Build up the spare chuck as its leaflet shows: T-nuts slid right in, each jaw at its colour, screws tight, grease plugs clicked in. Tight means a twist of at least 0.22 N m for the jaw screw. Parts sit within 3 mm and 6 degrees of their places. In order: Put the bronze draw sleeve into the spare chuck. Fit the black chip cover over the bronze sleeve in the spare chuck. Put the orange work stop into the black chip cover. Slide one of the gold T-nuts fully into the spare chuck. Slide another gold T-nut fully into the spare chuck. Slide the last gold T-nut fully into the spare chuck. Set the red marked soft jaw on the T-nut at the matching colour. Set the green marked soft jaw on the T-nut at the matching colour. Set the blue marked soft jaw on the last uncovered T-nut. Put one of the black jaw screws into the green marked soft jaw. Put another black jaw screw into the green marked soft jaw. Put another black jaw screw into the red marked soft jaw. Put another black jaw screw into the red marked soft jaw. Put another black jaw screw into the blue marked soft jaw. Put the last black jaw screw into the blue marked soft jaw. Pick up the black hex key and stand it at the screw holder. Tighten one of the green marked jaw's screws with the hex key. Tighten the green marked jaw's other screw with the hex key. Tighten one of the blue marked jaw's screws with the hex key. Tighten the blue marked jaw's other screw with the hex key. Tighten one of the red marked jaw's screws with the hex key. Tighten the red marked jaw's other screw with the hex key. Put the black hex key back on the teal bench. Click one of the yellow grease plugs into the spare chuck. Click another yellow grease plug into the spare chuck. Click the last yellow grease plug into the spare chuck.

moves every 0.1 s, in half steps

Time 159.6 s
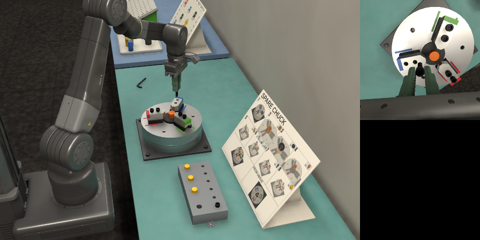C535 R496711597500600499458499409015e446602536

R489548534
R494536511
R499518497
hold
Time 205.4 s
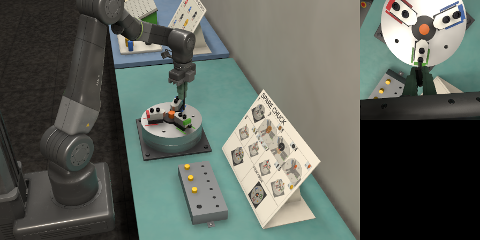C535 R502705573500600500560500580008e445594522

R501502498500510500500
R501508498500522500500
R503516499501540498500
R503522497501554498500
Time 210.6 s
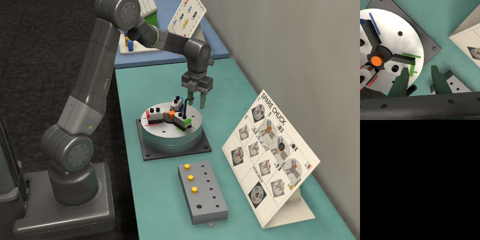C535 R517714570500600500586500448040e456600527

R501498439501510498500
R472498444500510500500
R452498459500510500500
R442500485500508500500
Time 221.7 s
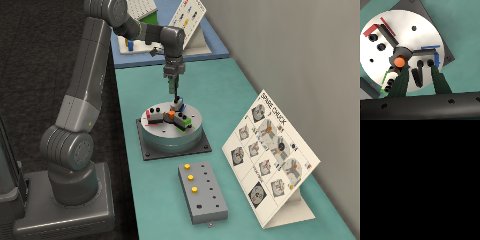C535 R494713601500600500534500594040e445604539

R489498522500526500500
R482498541500514500500
R496498551501510498500
R522498549501510498500
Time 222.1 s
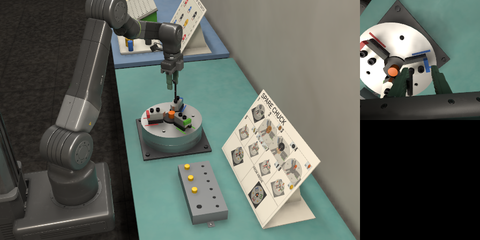C535 R493713610501600500546500589040e445607544

R544498531502508501500
R558500511502508501500
R554498482500510500500
R545498460500510500500
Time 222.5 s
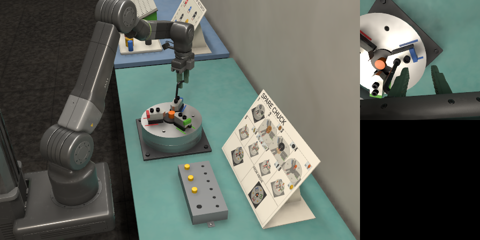C535 R504713610500600500552500586040e451612547

R521498444500510500500
R497498440500510500500
R470498450501508498500
R452498465500508500500
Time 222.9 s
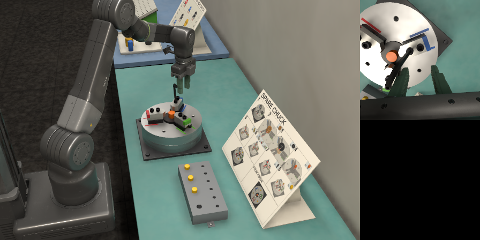C535 R502714599500600500557500582040e450607541

R444498492500510500500
R448498519500510500500
R463500541500508500500
R486500550500508500500
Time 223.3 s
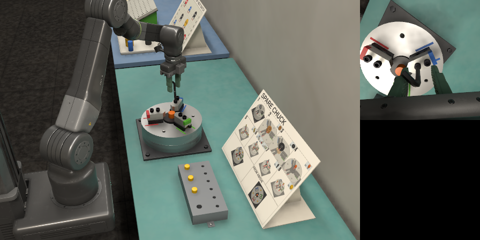C535 R493714605500600500563500578040e445605541

R515498549500510500500
R537498540500510500500
R553500518502510501500
R558498492502510501500
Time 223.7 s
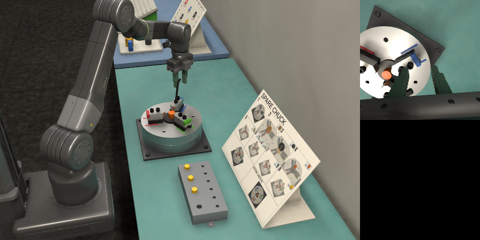C535 R502714611500600500569500573040e449611547

R549498466500510500500
R532498447500508500500
R503498440500508500500
R479498443501510498500
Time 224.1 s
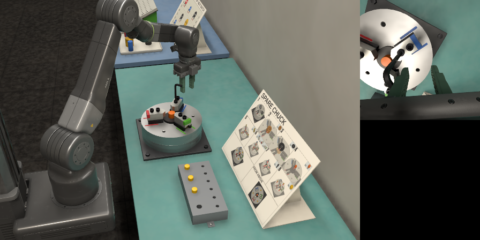C535 R506714601500600500574500568040e453609542

R456498462501510498500
R444498484500508500500
R446498510500508500500
R456498532500510500500
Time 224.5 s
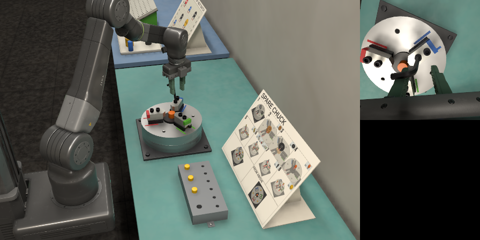C535 R496714600501600500578499562040e447604539

R478500548500510500500
R503500554499510502500
R532498542499510502500
R551498525500510500500
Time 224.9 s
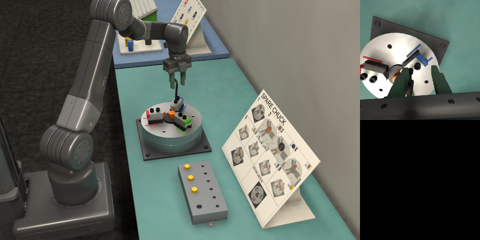C535 R499714610500600500583500556040e448609546

R557498500501508498500
R552500475500508500500
R535498451502510501500
R514498439502510501500
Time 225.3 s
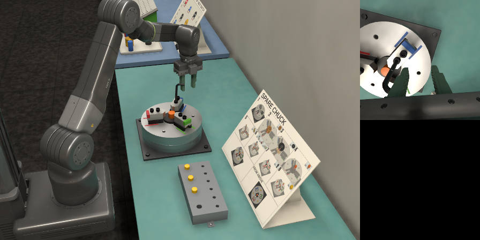C535 R508714604500600500586500550040e453611544

R485496443501510498500
R463498452501508498500
R447498476500508500500
R441500500499510502500
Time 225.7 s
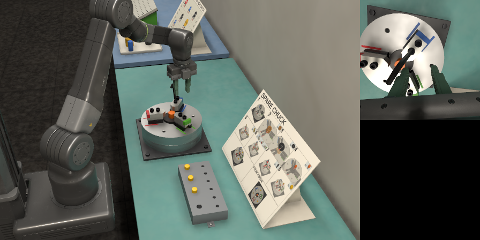C535 R500714596500600501590500544040e449605538

R451500526498510499500
R471498543500510500500
R496498551500510500500
R515498545500508500500
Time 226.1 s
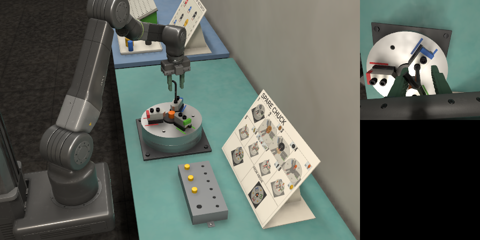C535 R496714606500600500593500537040e447607542

R510500516498504499500
R495500484494502498500
R485498470493500496500
R485498470495500496500
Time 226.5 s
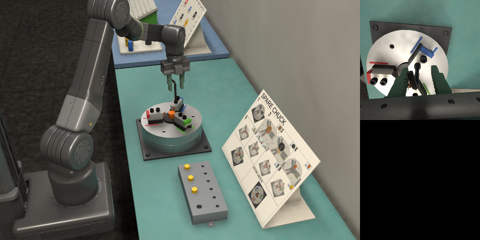C535 R495714604502600496593500536040e446607544

R489498482496500499500
R496498492
hold
hold
R499498497500500500460
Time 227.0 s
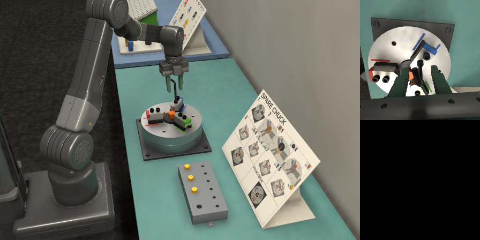C535 R494714602502600495593500536040e445607543

hold
hold
hold
hold
hold
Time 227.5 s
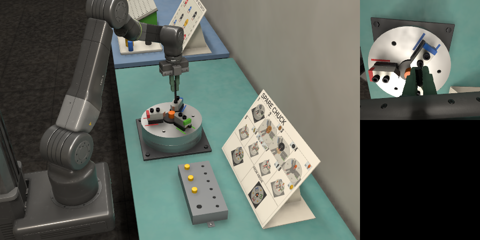C535 R494714602502600494593500536008e445607543

hold
hold
R501498498502508501500
R504498495508546501500
R506496494512588502500
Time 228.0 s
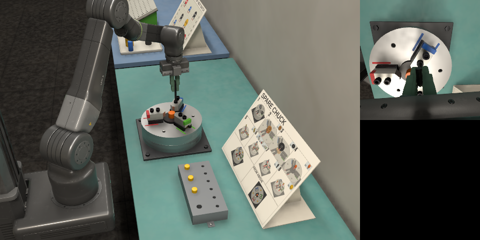C535 R495714602501600497597500522008e446606542

R506496494510606501500
R508498496504610499500
R506498496500610500500
R506498494500610500500
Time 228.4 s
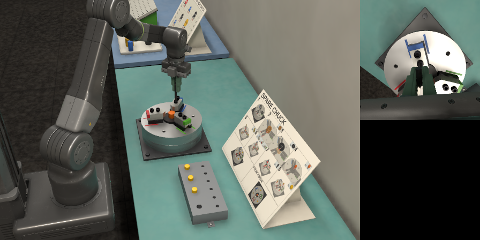C535 R496714601500600500583500445008e447605541

R505498491500612500500
R505498491501612498500
R503498491500612500500
R501498490500604500500
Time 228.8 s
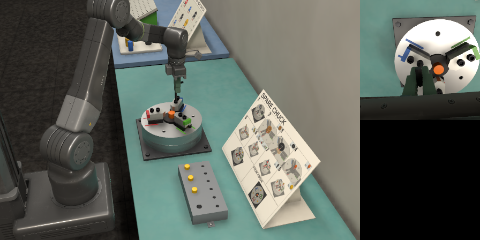C535 R497714600500600500516500401008e447605540

R501498492500566500500
R500498494501526498500
hold
R501498496500504500500
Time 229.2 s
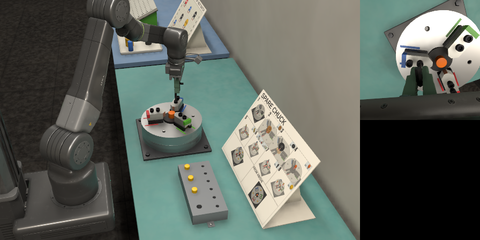C535 R497714600501600500488500401008e447605540

hold
hold
R501498496501490498500
R501496498501480498500
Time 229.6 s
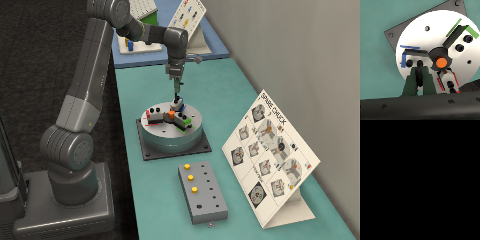C535 R497714600500600500490500401008e447605540

R501496498500482500500
R501494498500492500500
R501486496
R499476496
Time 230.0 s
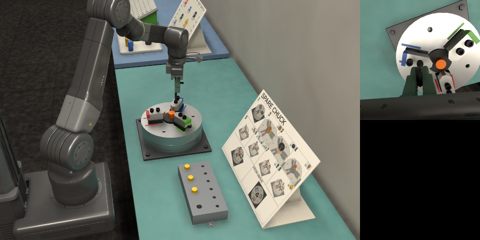C535 R497713600500600500497500400008e447605539

R499472496
R498472499500498500500
R498482499500488500500
R497492501500474500500
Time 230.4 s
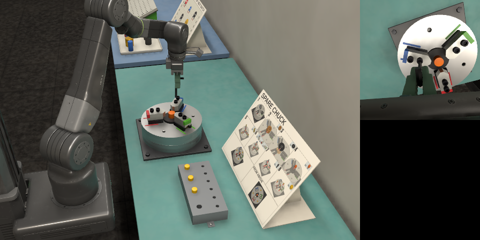C535 R497708600500600500501500400008e446603538

R497496503500452500500
R496494505500430500500
R496494505500412500500
R496494505500404500500
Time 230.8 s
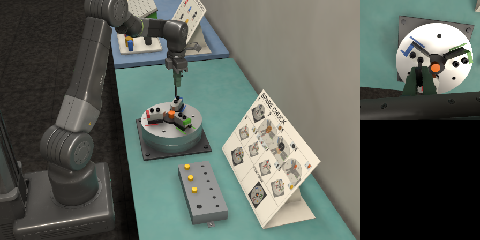C535 R497708601500600500548500412008e446603538

R496494507500400500500
R496494507500400500500
R496494507500400500500
R496494507500400500500
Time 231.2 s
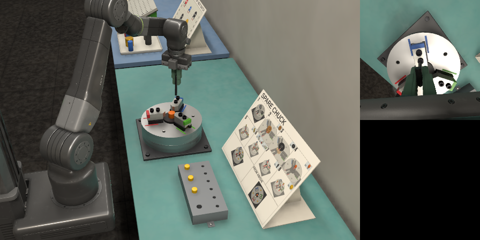C535 R496707603500600500595500469008e446604539

R494494506501400498500
R496494507501400498500
R496494507500400500500
R496494507500400500500
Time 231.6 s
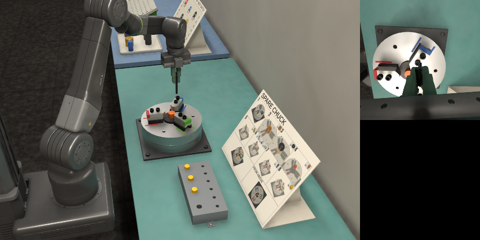C535 R496706605500600500591500542008e445604540

R496494505500406500500
R497494503500418500500
R497496503502442501500
R497496501502464501500
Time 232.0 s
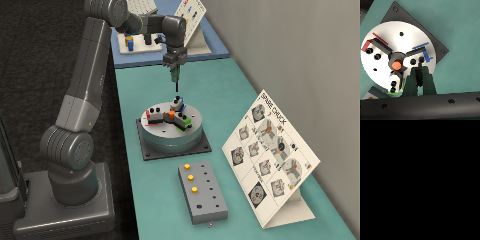C535 R495705607500600500551500586008e445605541

R498496499500482500500
hold
hold
hold
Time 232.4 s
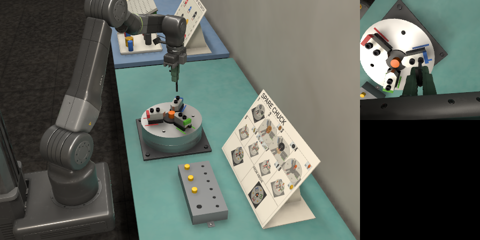C535 R495705607499600500544500590008e445605541

R501508496501494498500
R501518496503488499500
R501524496502486501500
R501526496500484500500
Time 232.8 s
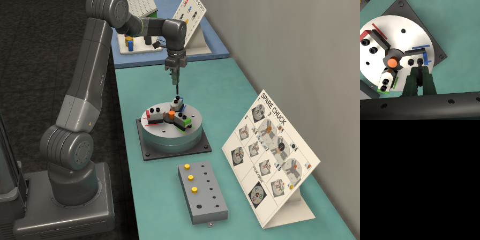C535 R496709607500600501536499593008e446606541

R501520496
R499512497
R499506497
R499506497
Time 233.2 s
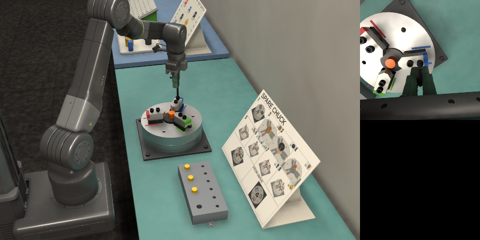C535 R496713607500600501534499594008e446607543

R499502497500498500500
hold
hold
R499498497500516500532
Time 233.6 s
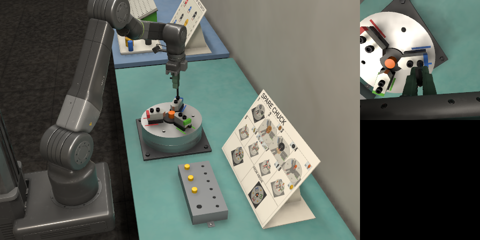C535 R496713607500600501534500594008e447607543

R501498498500530500500
R501498498500536500500
R500498500500536500500
R500498500500536500500
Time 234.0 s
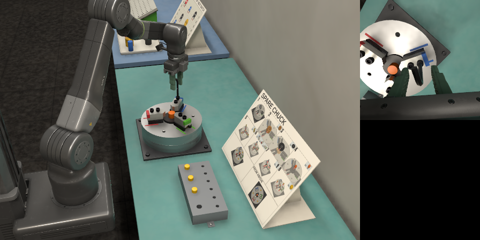C535 R496713607500600501558500582040e447607543

R499498504500536500500
R496498524500526500500
R496498545500514500500
R515500549500510500500
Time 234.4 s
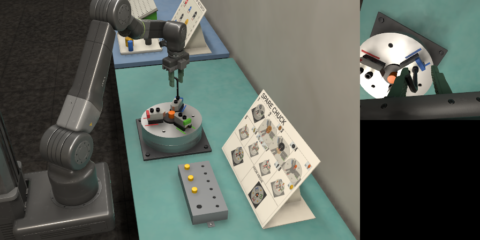C535 R496713614500600500571500571040e447610547

R538498538500510500500
R554498514500510500500
R558498490500510500500
R547498465501508498500
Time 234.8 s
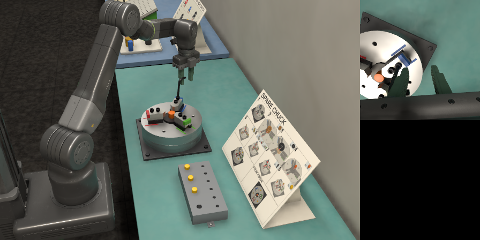C535 R508713616500600500576500565040e453616550

R528498446501508498500
R501498439502510501500
R476498444500510500500
R456498462500508500500
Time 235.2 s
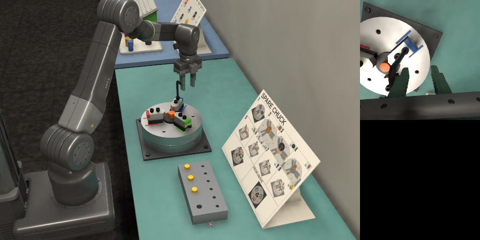C535 R507713604500600500580500559040e453610544

R444498484500508500500
R446500510500510500500
R455500534500510500500
R479498550500510500500
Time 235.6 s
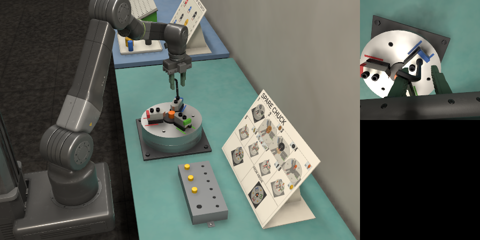C535 R497713608500600500584500554040e447608544

R506498552500508500500
R532500542500508500500
R549500524500510500500
R556498497500510500500
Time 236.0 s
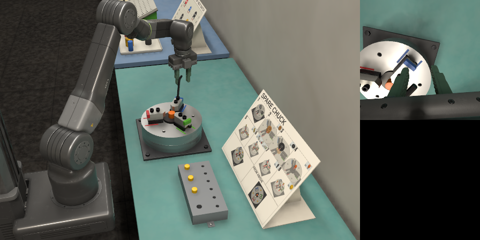C535 R504713616500600500588500548040e451615550

R553498473502510501500
R535498451502510501500
R514498439500510500500
R483498442501508498500
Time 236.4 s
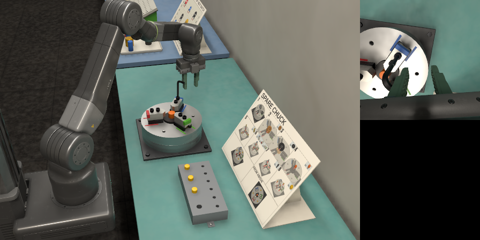C535 R510714606500600500591500541040e455613546

R461498453501508498500
R447498476500510500500
R443498500500510500500
R453498527500508500500
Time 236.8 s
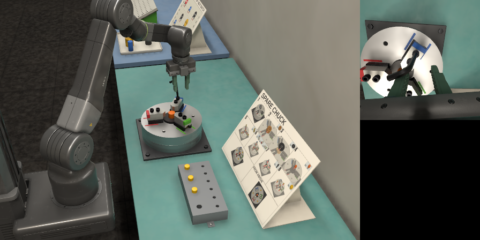C535 R499714603500600501594499534040e449607541

R470498545500508500500
R498500552499510502500
R520500549499510502500
R543498529500510500500
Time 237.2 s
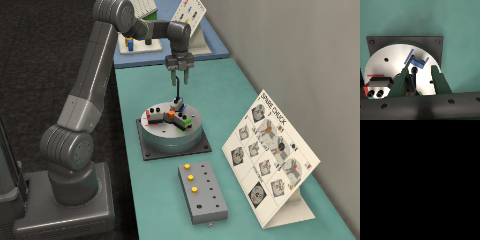C535 R501714614500600500596500528040e449612548

R554498507500510500500
R555498480500510500500
R543500457501508498500
R519498443503508499500
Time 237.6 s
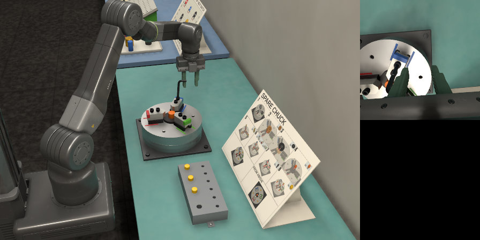C535 R511714609500600500598500521040e455615548

R493496439502510501500
R468496450500510500500
R450500467498510499500
R443500494500508500500
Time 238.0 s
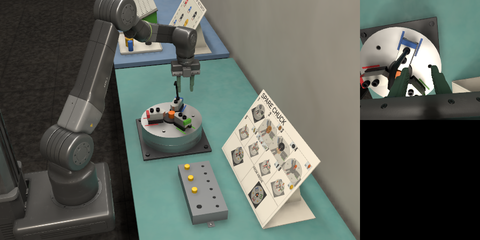C535 R504714600500600500599500513040e451608541

R446498518500508500500
R464498539500510500500
R486498550500510500500
R513500549500510500500
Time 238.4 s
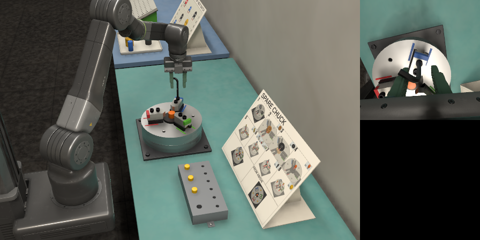C535 R498714609500600500600500506040e448609544

R530500537500508500500
R517500512497506501500
R491498489494502500500
R477498475494500498500
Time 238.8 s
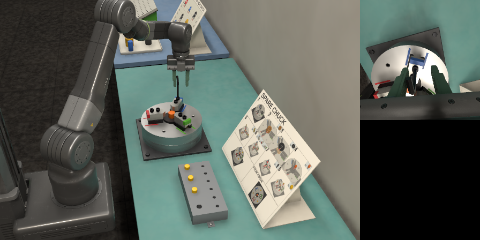C535 R500714611500600497600500503040e450612548

R475498475494500498500
R485498482
hold
hold
